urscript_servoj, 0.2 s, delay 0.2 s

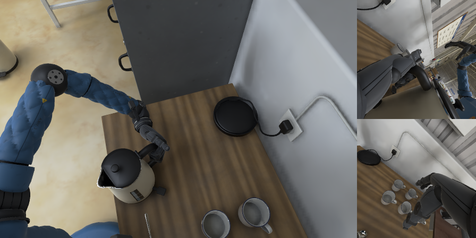R joints 133 13 -77 92 -95 102 -102, 511 3 386, 0 0 -100, 100 0 0, 96, tips 17 -13 122, 29 106 124, 6 107 125, -18 107 121. L joints -54 116 19 93 33 76 135, 449 291 157, -48 -87 10, -87 49 6, 0, tips 68 -95 79, 24 -35 68, 6 -37 63, -13 -38 74. Torso joints 229. Camera 487 56 874, 12 44 -89, 96 -28 -1
servoj([2.3130, 0.2274, -1.3415, 1.6133, -1.6667, 1.7802, -1.7777]) # right
rq_move(0) # right
set_thumb([0.017, -0.013, 0.122]) # right
set_index([0.029, 0.106, 0.124]) # right
set_middle([0.006, 0.107, 0.125]) # right
set_ring([-0.018, 0.107, 0.121]) # right
servoj([-0.9347, 2.0240, 0.3273, 1.6216, 0.5741, 1.3254, 2.3528]) # left
rq_move(255) # left
set_thumb([0.068, -0.095, 0.079]) # left
set_index([0.024, -0.035, 0.068]) # left
set_middle([0.006, -0.037, 0.063]) # left
set_ring([-0.013, -0.038, 0.074]) # left
set_torso([0.229])

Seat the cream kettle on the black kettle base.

servoj([2.3117, 0.2322, -1.3411, 1.6194, -1.6666, 1.7798, -1.7757]) # right
servoj([-0.7434, 1.9773, 0.2746, 1.7091, 0.5875, 1.3007, 2.5243]) # left
set_thumb([0.067, -0.096, 0.079]) # left
set_index([0.024, -0.040, 0.070]) # left
set_middle([0.006, -0.042, 0.066]) # left
set_ring([-0.013, -0.037, 0.073]) # left
